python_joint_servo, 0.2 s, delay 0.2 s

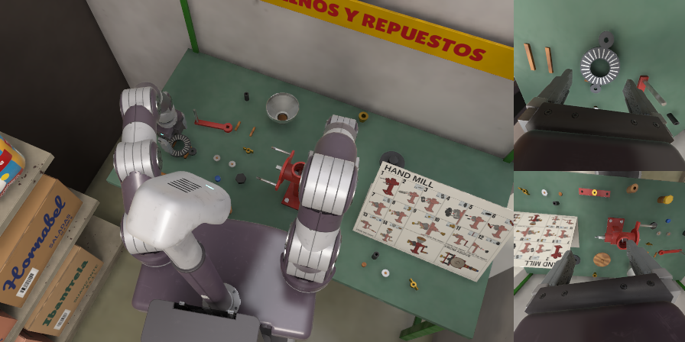R joints 6 -5 15 129 0 41 -6, 312 -215 382, 0 0 -100, 0 100 0, 94. L joints 16 62 24 68 1 27 -122, 498 311 80, 0 -1 -100, 97 -26 0, 94. Torso joints 814. Base. Camera -202 -156 1515, 39 11 -91, 17 -98 -4
right.servo_j([0.111, -0.094, 0.258, 2.255, 0.001, 0.718, -0.111])
right.gripper.move(0.094)
left.servo_j([0.277, 1.074, 0.419, 1.180, 0.025, 0.470, -2.132])
left.gripper.move(0.094)
torso.move(0.814)
base.move(0.000, 0.000, 0.000)

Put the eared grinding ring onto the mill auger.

right.servo_j([0.110, -0.093, 0.258, 2.254, 0.000, 0.719, -0.109])
left.servo_j([0.281, 1.121, 0.417, 1.145, 0.009, 0.454, -2.136])
